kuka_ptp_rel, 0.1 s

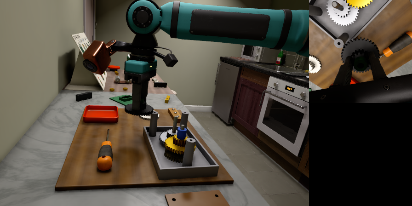R joints 5 16 74 0 90 12, 819 -67 135, 0 0 -100, 30 95 0, 34. Camera 775 509 334, 0 -95 -32, -100 -4 9

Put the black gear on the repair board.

PTP_REL {A1 0.05, A2 0.14, A3 1.96, A4 0.00, A5 -2.12, A6 -0.06}
GRIP(0.0)
